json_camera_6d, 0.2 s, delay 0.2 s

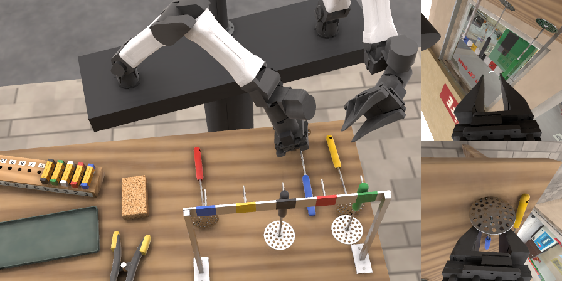R 237 11 1420, 44 71 55, 89 -27 -36, 32. L 304 -17 1176, -55 70 -46, 69 69 22, 32. Camera 1228, -8 -55 -83
{"right": {"position": [0.237, 0.011, 1.420], "rotation": [0.106, -0.650, 0.753, 0.892, -0.273, -0.361], "gripper": 0.032}, "left": {"position": [0.304, -0.017, 1.176], "rotation": [-0.472, 0.197, 0.859, 0.690, 0.690, 0.220], "gripper": 0.032}}

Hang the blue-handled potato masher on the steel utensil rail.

{"right": {"position": [0.237, 0.011, 1.419], "rotation": [0.106, -0.650, 0.753, 0.892, -0.273, -0.361], "gripper": 0.000}, "left": {"position": [0.304, -0.017, 1.176], "rotation": [-0.472, 0.196, 0.860, 0.690, 0.689, 0.221], "gripper": 0.031}}
